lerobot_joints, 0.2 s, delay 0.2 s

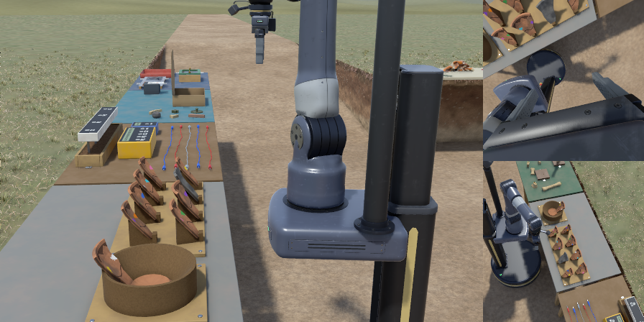R joints 66 10 73 0 97 -66, 212 -337 466, 0 0 -100, 0 -100 0, 110. Torso joints 571. Base. Camera 170 1270 623, 6 -96 -29, -100 -6 0
{"j1.pos": 65.6, "j2.pos": 9.7, "j3.pos": 73.2, "j4.pos": 0.0, "j5.pos": 97.1, "j6.pos": -65.6, "grip.pos": 100, "t1.pos": 571.4, "forward.pos": 0.0, "left.pos": 0.0, "turn_left.pos": 0.0}

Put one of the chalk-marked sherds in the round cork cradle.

{"j1.pos": 65.6, "j2.pos": 9.6, "j3.pos": 73.3, "j4.pos": 0.0, "j5.pos": 97.1, "j6.pos": -65.6, "grip.pos": 100, "t1.pos": 571.4, "forward.pos": 51.6, "left.pos": -86.5, "turn_left.pos": 4.9}
